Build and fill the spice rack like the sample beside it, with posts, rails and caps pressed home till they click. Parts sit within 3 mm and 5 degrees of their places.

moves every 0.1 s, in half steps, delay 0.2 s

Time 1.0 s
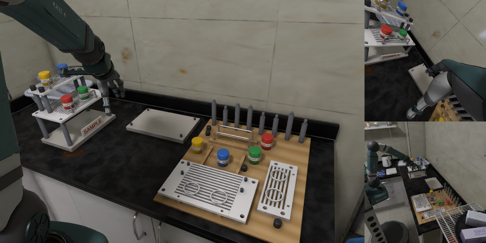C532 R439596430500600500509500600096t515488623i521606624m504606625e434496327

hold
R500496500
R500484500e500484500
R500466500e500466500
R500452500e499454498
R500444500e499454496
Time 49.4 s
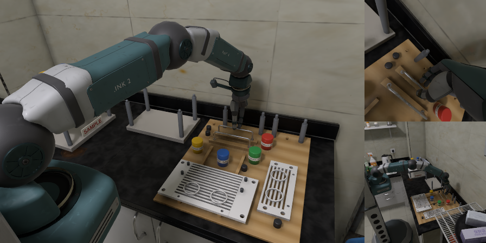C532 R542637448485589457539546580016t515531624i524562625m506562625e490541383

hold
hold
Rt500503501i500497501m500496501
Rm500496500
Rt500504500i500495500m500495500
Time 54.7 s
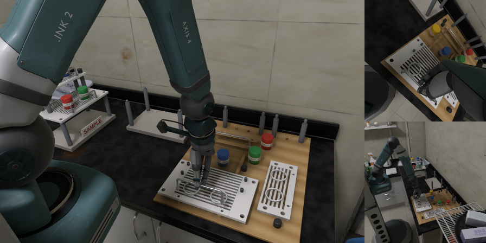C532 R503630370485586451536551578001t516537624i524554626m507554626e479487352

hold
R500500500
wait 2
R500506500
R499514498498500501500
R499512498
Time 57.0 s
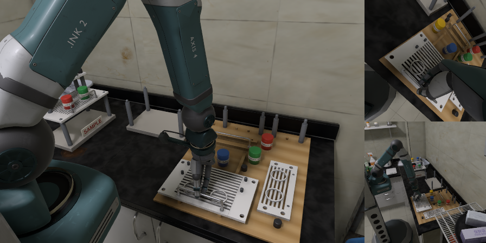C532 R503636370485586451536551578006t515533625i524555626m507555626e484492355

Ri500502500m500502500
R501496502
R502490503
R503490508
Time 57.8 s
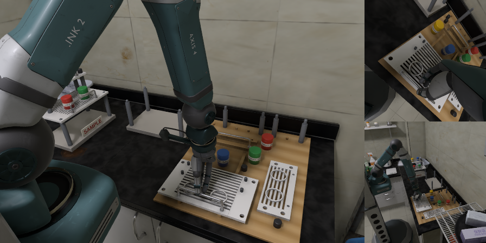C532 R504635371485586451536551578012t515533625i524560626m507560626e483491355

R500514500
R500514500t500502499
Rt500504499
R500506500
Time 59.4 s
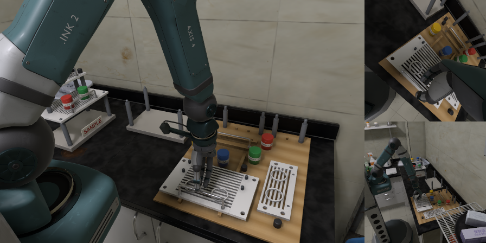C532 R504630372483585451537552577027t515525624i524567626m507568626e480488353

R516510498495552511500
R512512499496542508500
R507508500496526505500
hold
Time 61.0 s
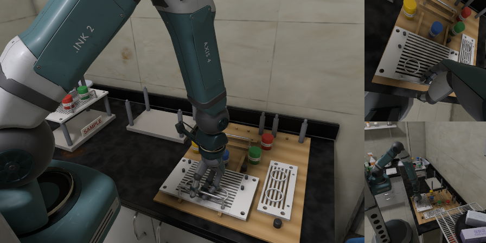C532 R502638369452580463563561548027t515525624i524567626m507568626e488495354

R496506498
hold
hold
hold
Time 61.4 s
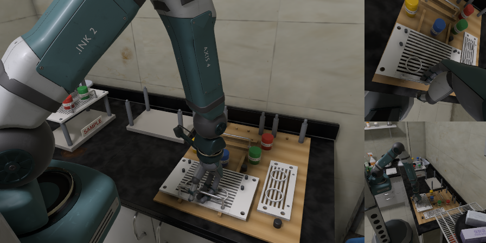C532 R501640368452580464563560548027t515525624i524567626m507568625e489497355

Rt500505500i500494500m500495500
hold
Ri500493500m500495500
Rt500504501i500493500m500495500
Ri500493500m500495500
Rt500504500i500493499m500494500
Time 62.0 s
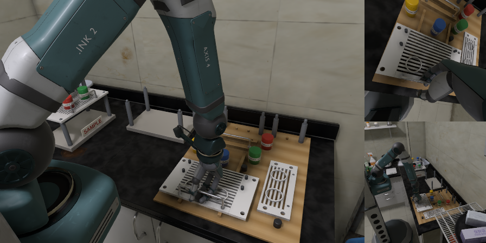C532 R501640368452580463563560548017t515530624i524561626m507563625e489497355

Rt500506499i500493499m500494499
Rt500507500m500494500
Rt500505500m500495500
Rt500505500
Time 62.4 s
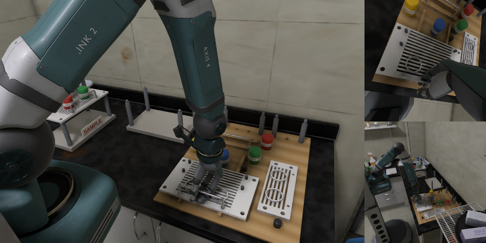C532 R501640368452580463563560548005t515534625i524553625m507556625e489497355

Rt500502499
Rt500506498i499497499m500497499
Rt501510497i499495499m499495498
Rt501511496i498495498m499495497
Rt500503499i499497499m500499499
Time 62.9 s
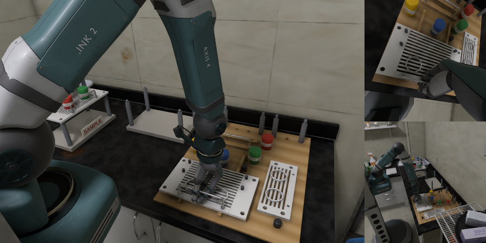C532 R501640368452580463563560548000t515540624i524550625m507551625e489497355

hold
R501496502
R502490503
R505480506
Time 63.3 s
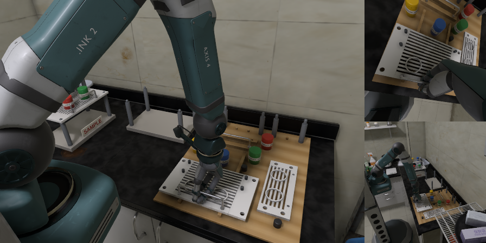C532 R501640368452580463563560548000t515541624i524550625m506550625e489497355

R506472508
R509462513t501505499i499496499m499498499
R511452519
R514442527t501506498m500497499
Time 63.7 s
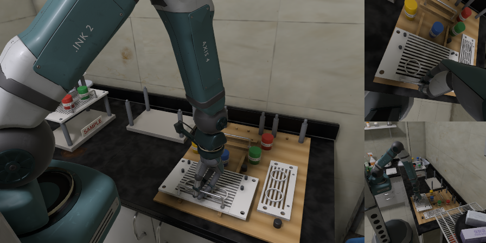C532 R502637369452580463563560548000t515541624i524550626m507550625e487494354

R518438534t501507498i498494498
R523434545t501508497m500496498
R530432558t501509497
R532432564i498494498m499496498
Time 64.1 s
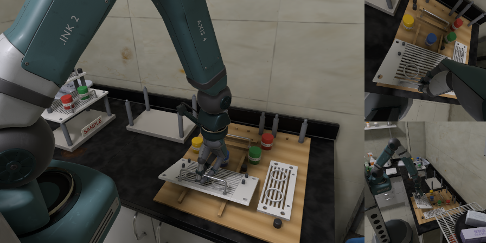C532 R505627374452580464564560548000t515542624i524551626m506550625e481488352

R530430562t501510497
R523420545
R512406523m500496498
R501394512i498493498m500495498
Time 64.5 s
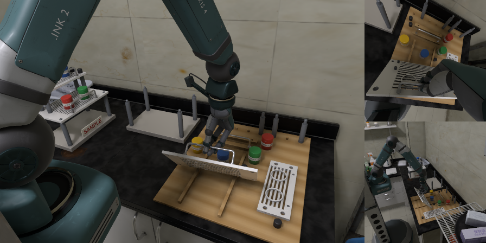C532 R511611387452580463563560548000t515542624i524550626m506550625e476485352

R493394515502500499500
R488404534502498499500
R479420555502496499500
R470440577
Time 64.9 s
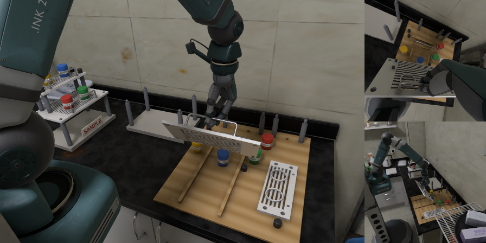C532 R512591391452580464564560549000t515543624i524550626m506549625e468479346

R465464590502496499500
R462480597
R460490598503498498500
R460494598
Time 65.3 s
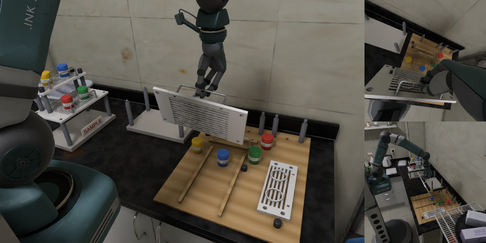C532 R507578406454581464563559551000t515543624i524550626m506549625e463477348

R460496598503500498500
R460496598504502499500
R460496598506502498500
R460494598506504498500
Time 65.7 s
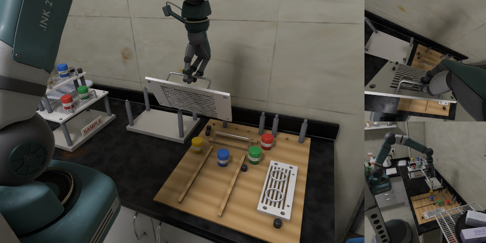C532 R500576424455582464563557552000t515543624i524550626m506549625e462482358

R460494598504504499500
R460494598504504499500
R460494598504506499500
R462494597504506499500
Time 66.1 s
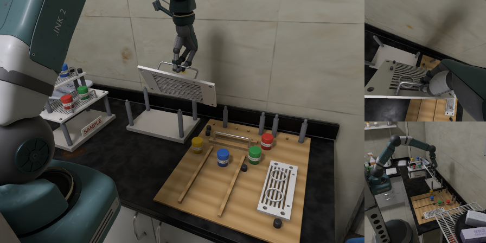C532 R490576447455583468564555553000t515543624i524550626m506549625e461489369

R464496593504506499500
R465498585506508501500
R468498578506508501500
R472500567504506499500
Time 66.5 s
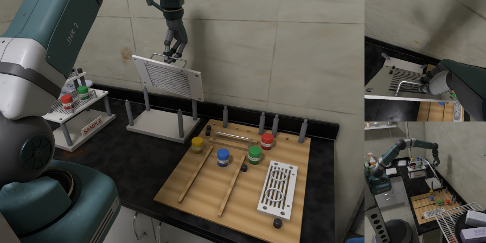C532 R484575465454584471566554552000t515543624i524550626m506549625e460501382

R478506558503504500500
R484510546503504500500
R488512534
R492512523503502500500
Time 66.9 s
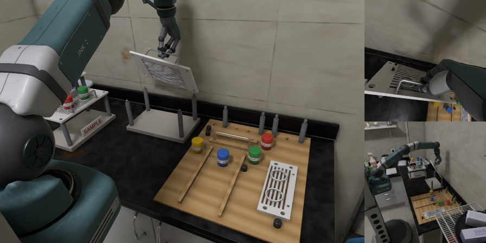C532 R477575482452584475568553550000t515543624i524550626m506549625e459516392

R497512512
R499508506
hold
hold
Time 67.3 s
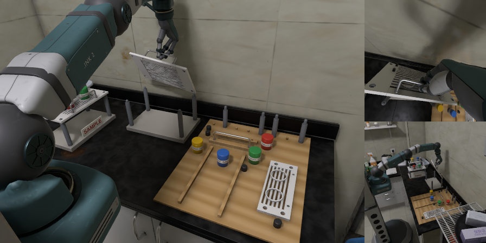C532 R475579487452585477569553550000t515543624i524550626m506549625e458526396

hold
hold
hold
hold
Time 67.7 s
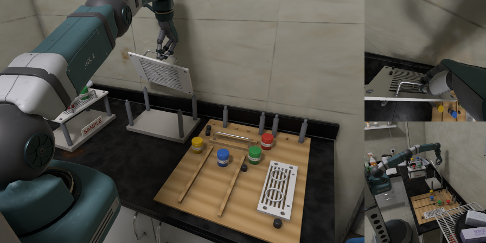C532 R475579488452585477569553550000t515543624i524550626m506549625e458526396

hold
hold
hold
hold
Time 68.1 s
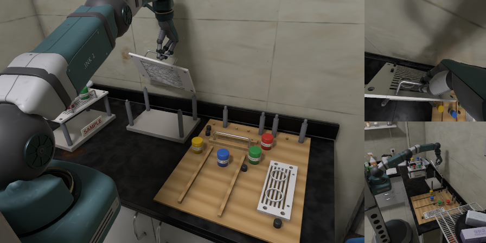C532 R475579488452585477569553550000t515543624i524550626m506549625e458526396

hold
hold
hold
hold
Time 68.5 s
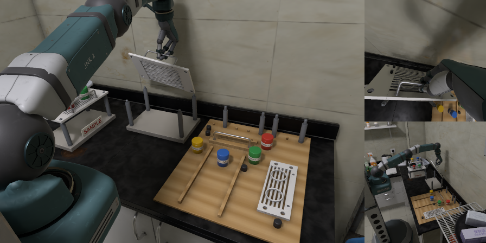C532 R475579487452585477569553550000t515543624i524550626m506549625e458526396

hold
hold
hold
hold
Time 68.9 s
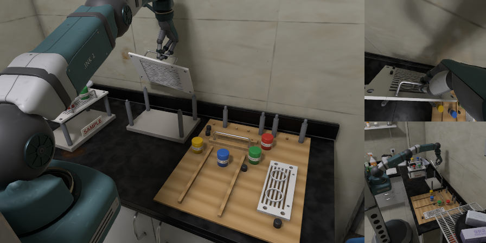C532 R475579487452585477569553550000t515543624i524550626m506549625e458526396

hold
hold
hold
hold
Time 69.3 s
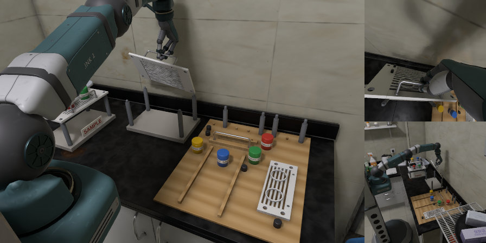C532 R475579487452585477569553550000t515543624i524550626m506549625e458526396

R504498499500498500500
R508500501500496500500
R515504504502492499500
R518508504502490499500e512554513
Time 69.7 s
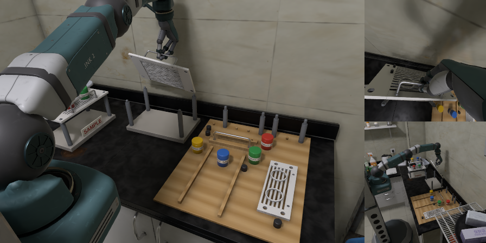C532 R475579487452585477569552550000t515543624i524550626m506549625e459527396

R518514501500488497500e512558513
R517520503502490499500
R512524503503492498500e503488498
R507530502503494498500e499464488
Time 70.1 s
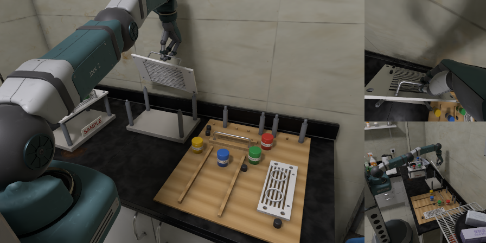C532 R479581488455585474566552555000t515543624i524550626m506549625e460536398

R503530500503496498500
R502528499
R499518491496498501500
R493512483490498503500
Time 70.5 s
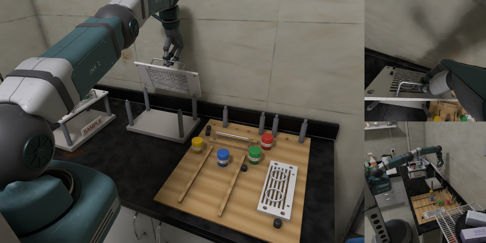C532 R480587488457586473564550559000t515543624i524550626m506549625e461532397

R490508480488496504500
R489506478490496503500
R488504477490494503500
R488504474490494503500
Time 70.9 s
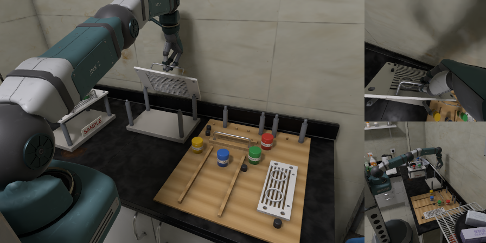C532 R479591486456584468562554557000t515543624i524550626m506549625e461533398

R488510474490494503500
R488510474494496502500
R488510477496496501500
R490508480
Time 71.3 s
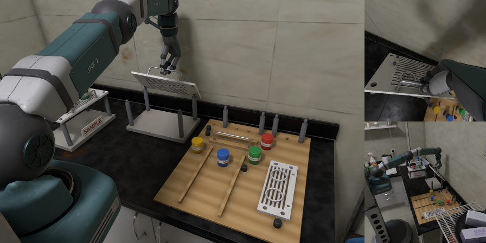C532 R477592480456581460559559555000t515543624i524550626m506549625e460530397

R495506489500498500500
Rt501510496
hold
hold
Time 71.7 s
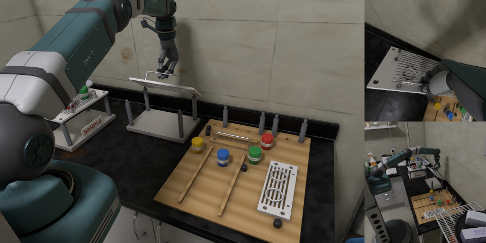C532 R475594476457580458557560555000t515543624i524550626m506549625e459523395

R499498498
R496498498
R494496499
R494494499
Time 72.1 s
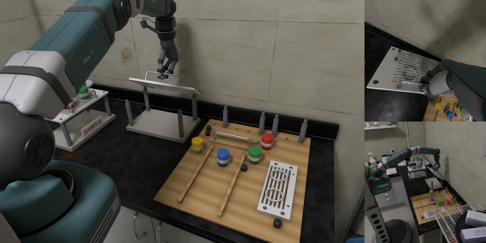C532 R475594476457580458557560556000t515543624i524550626m506549625e459522395

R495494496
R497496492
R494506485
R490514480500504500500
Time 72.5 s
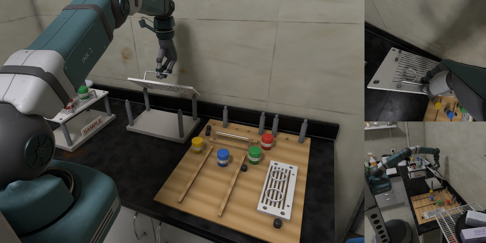C532 R473593476457580458557560556000t515543624i524550626m506549625e458521394

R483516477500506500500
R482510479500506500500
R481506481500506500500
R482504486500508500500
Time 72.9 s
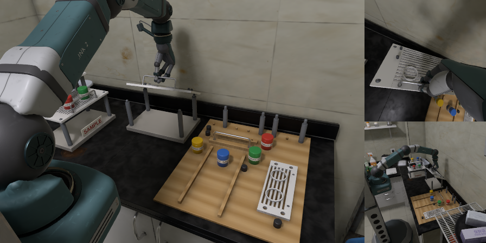C532 R471596472456580459559560554000t515543624i524550626m506549625e457516392

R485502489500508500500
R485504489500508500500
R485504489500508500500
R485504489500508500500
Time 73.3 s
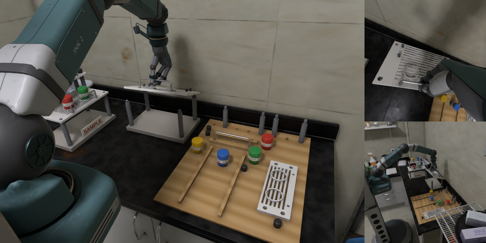C532 R467597469453580462562560551000t515543624i524550626m506549625e455511390

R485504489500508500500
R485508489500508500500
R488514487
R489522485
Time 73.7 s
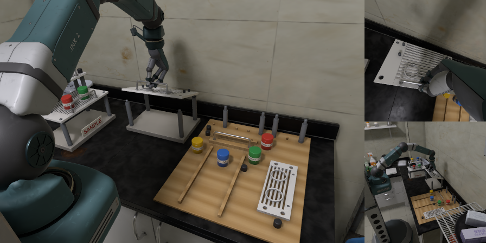C532 R464599467452580464564560547000t515543624i524550626m506549625e454508389

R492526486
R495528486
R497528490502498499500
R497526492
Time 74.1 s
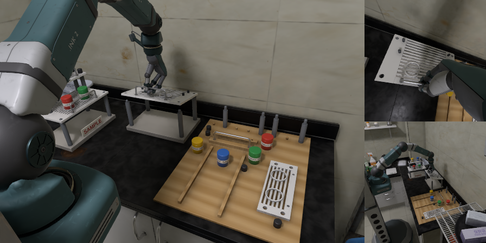C532 R462604465451580465565560546000t515543624i524550626m506549625e453507388

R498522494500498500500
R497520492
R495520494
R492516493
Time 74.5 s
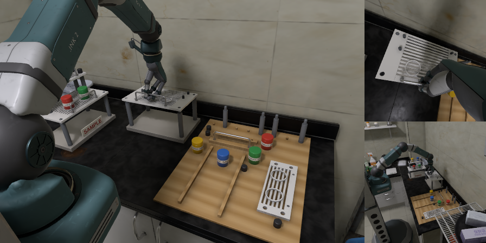C532 R462608463451580465565560547000t515543624i524550626m506549625e453508389

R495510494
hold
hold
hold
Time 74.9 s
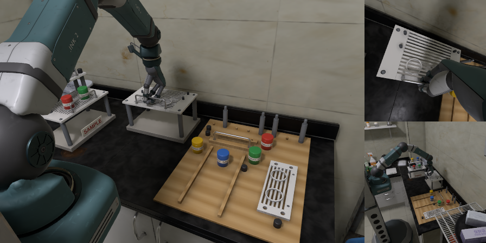C532 R461612462451580465565560547000t515543624i524550626m506549625e453508389

R499500498t501507497i499495498m500498498
Rt500497499i500504500m500506499
Rt500487500i500514500m501515500
R500500500t500483501i500517501m501517501
Ri500514500m500512501
hold
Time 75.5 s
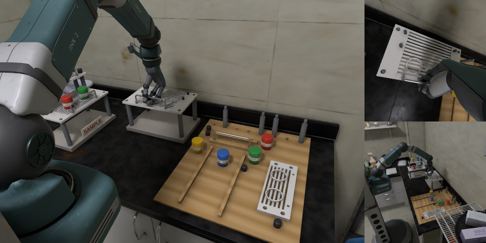C532 R460612462451580465565560547001t515539623i524554625m507556624e453508389

hold
hold
hold
hold
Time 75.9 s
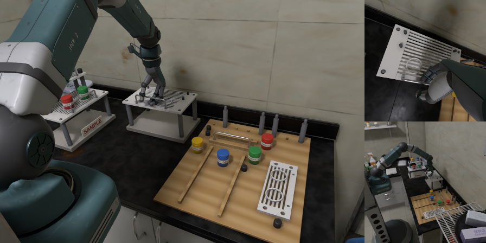C532 R461612462451580465565560547027t516526624i524568625m507568625e453508389

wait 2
R504494502t500488500i500511500m500512500
R509486506500502500500t500482500i500518500m500519500
R515476511
R521470512500502500500m499510500
R536462506504502499500m499505500
R555460494508502497500m500501500
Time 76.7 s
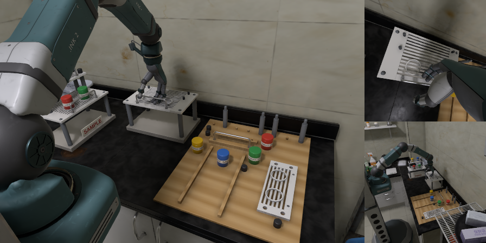C532 R462609463451580465565560546058t515511624i524584626m507583625e453508389

R579474479512498496500
R596496469515496494500m500499500
R606514465517496493500
R606520462517496490500
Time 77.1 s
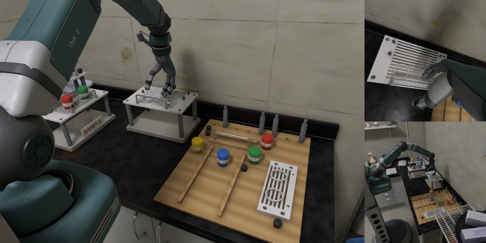C532 R471603463452582469566557548064t515508624i524586625m506587625e458504385

R606520462516496488500
R606520462515496487500
R606522462514496485500
R607522464514494485500
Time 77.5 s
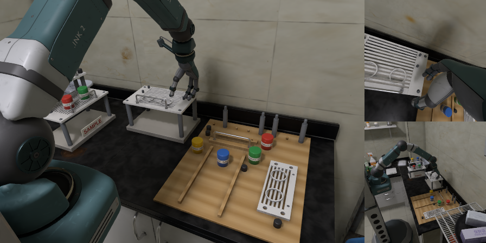C532 R495606455459589479568545557064t515508624i524586625m506586625e466501379

R607520464513494483500
R606522462511496482500
R606522462510496480500
R606520462509494479500
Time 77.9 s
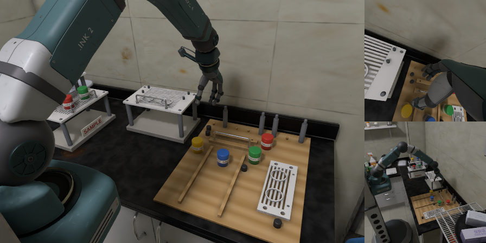C532 R517611448470594486570532563064t515508624i524586625m506586625e475501374

R606520462509494479500
R606522462506496478500
R604526463506496478500
R602532463505494476500
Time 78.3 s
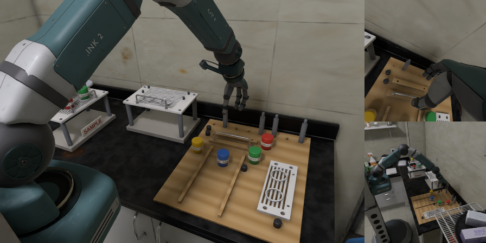C532 R539615441484598492571518568063t515508624i524586625m506586625e483505371

R588542468503494478500
R573550474503496483500
R545552484502498489500
R523546491
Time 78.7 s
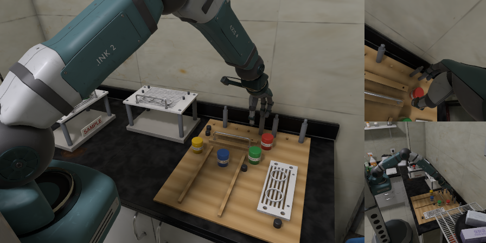C532 R558621434498600494571506570063t515508624i524586625m506586625e492512368

R509528496
hold
hold
hold
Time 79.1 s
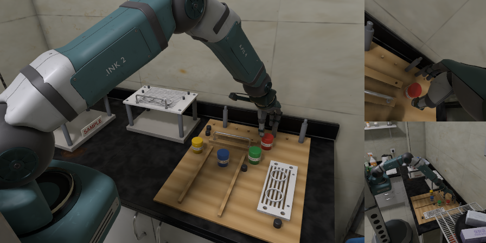C532 R566631432504600495570501571063t515508624i524586625m506586625e497519369

hold
R500514500t500505500i499495500m500495500
R502528499
R502536499t500505500i500495500m500495500
R503534500t500504500i500495500m500495500
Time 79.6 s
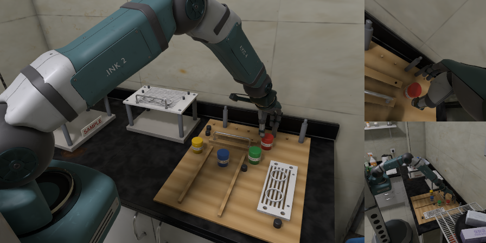C532 R567632432505600495570500571061t516509624i524585625m506585625e497520369

R500528500t500504500i500495500m500495500
R500520500t499504500i500495500m500495500
R500510500t499504500i500495500m500495500
Rt500504500i500495500m500495500
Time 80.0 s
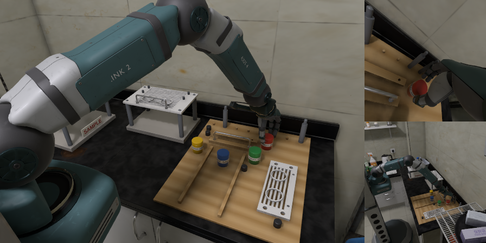C532 R567639431504600495570501571049t516514624i524578625m506578625e498525370

Rt500504500i500495500m500495500
Rt500504500i500495500m500495500
Rt500504500i500495500m500495500
Rt500501500i500499500m500499500
